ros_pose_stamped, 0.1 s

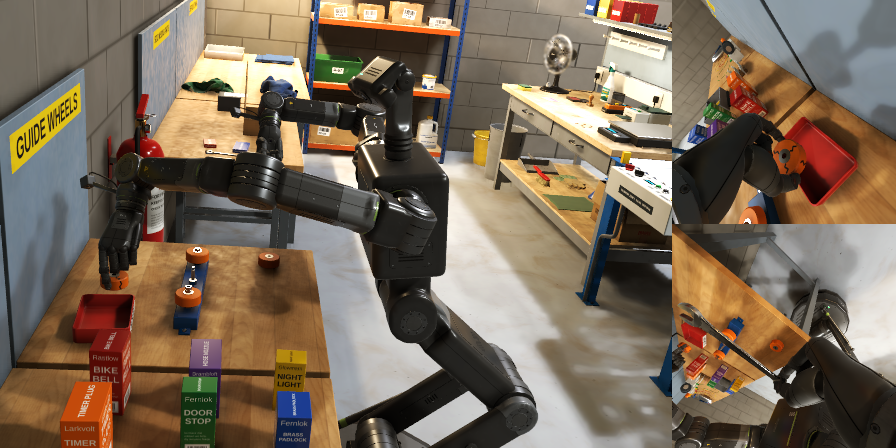R 337 -332 225, -1 100 0, 0 0 -100, 0, tips 16 39 123, 17 49 125, 6 45 63, -10 43 56, -22 42 51. L 639 193 108, 0 0 -100, -17 -99 1, 33, tips 15 -14 124, 15 -79 125, 6 -45 63, -10 -43 56, -22 -41 51. Base. Camera 372 1544 782, -12 -92 -36, -99 9 10
right_pose: {position: {x: 0.3372, y: -0.3323, z: 0.2251}, orientation: {x: -0.708, y: -0.002, z: 0.002, w: 0.707}}
right_gripper: {position: 0.0000}
right_thumb: {thumb_x: 0.0159, thumb_y: 0.0392, thumb_z: 0.1233}
right_index: {index_x: 0.0171, index_y: 0.0494, index_z: 0.1249}
right_middle: {middle_x: 0.0064, middle_y: 0.0446, middle_z: 0.0629}
right_ring: {ring_x: -0.0100, ring_y: 0.0430, ring_z: 0.0560}
right_little: {little_x: -0.0221, little_y: 0.0421, little_z: 0.0506}
left_pose: {position: {x: 0.6388, y: 0.1928, z: 0.1082}, orientation: {x: 0.996, y: -0.086, z: -0.001, w: 0.002}}
left_gripper: {position: 0.0329}
left_thumb: {thumb_x: 0.0152, thumb_y: -0.0140, thumb_z: 0.1244}
left_index: {index_x: 0.0151, index_y: -0.0788, index_z: 0.1255}
left_middle: {middle_x: 0.0063, middle_y: -0.0449, middle_z: 0.0628}
left_ring: {ring_x: -0.0099, ring_y: -0.0428, ring_z: 0.0559}
left_little: {little_x: -0.0217, little_y: -0.0414, little_z: 0.0510}
base: {forward: 0.0000, left: 0.0000, turn_left: 0.000}

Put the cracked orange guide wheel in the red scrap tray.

right_pose: {position: {x: 0.3373, y: -0.3322, z: 0.2248}, orientation: {x: -0.707, y: -0.002, z: 0.002, w: 0.707}}
right_thumb: {thumb_x: 0.0188, thumb_y: 0.0684, thumb_z: 0.1091}
right_index: {index_x: 0.0231, index_y: 0.0200, index_z: 0.1080}
right_middle: {middle_x: 0.0065, middle_y: 0.0441, middle_z: 0.0632}
right_ring: {ring_x: -0.0102, ring_y: 0.0424, ring_z: 0.0559}
right_little: {little_x: -0.0217, little_y: 0.0421, little_z: 0.0505}
left_pose: {position: {x: 0.6526, y: 0.2056, z: 0.0859}, orientation: {x: 0.996, y: -0.087, z: 0.003, w: 0.001}}
left_gripper: {position: 0.0178}
left_thumb: {thumb_x: 0.0161, thumb_y: -0.0308, thumb_z: 0.1214}
left_index: {index_x: 0.0165, index_y: -0.0634, index_z: 0.1233}
left_middle: {middle_x: 0.0064, middle_y: -0.0450, middle_z: 0.0627}
left_ring: {ring_x: -0.0100, ring_y: -0.0431, ring_z: 0.0558}
left_little: {little_x: -0.0213, little_y: -0.0414, little_z: 0.0510}
base: {forward: -0.0001, left: 0.0000, turn_left: 0.000}
